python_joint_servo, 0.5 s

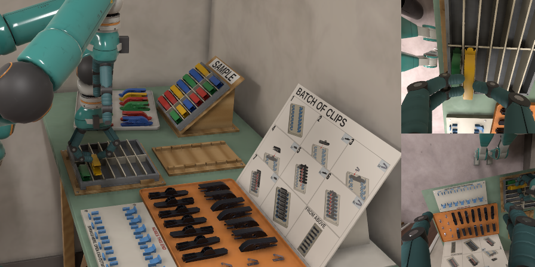R joints 130 88 -62 114 124 -112 -26, 382 -255 1112, 0 0 -100, 0 100 0, 126, tips 0 -75 146, 12 74 147, -12 74 147. L joints 130 44 -95 120 -80 70 108, 371 7 860, 1 0 -100, 99 13 1, 12, tips 0 16 130, 12 -14 131, -12 -14 131. Torso joints 389. Base. Camera 313 -1398 1545, 21 89 -40, 98 -20 5
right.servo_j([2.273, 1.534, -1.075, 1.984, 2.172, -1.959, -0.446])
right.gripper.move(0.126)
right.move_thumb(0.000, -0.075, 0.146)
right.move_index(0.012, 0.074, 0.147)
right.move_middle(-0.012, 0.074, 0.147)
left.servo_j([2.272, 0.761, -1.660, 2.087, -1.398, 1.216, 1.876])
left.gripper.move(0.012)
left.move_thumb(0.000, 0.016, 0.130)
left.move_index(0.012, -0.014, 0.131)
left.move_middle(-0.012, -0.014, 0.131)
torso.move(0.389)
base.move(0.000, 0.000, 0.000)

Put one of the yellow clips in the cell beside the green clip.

left.servo_j([2.249, 0.747, -1.671, 2.076, -1.419, 1.201, 1.877])
left.gripper.move(0.000)
left.move_thumb(0.000, -0.002, 0.117)
left.move_index(0.012, 0.001, 0.123)
left.move_middle(-0.012, 0.000, 0.123)
